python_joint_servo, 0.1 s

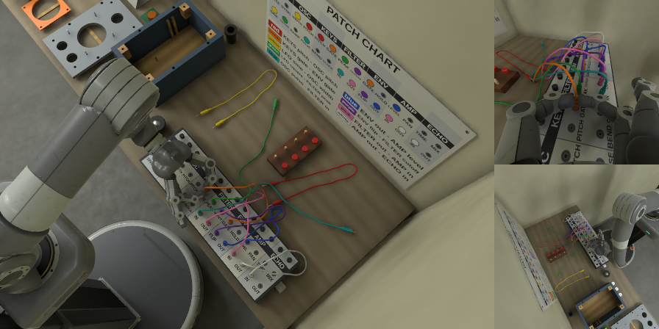R joints 10 60 27 123 126 -104 125, 442 -135 79, 2 -90 -44, -100 -2 -1, 1, tips 0 -14 157, 30 104 172, 0 10 159, -30 102 173. Torso joints 875. Base. Camera 311 -425 1184, 23 22 -95, 66 -75 -2
arm.servo_j([0.170, 1.046, 0.464, 2.151, 2.191, -1.821, 2.179])
arm.gripper.move(0.001)
arm.move_thumb(0.000, -0.014, 0.157)
arm.move_index(0.030, 0.104, 0.172)
arm.move_middle(0.000, 0.010, 0.159)
arm.move_ring(-0.030, 0.102, 0.173)
torso.move(0.875)
base.move(0.000, 0.000, 0.000)

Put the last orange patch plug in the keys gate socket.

arm.servo_j([0.169, 1.046, 0.463, 2.151, 2.190, -1.821, 2.180])
arm.gripper.move(0.023)
arm.move_thumb(0.000, -0.025, 0.158)
arm.move_index(0.030, 0.120, 0.161)
arm.move_middle(0.000, 0.023, 0.160)
arm.move_ring(-0.030, 0.123, 0.158)
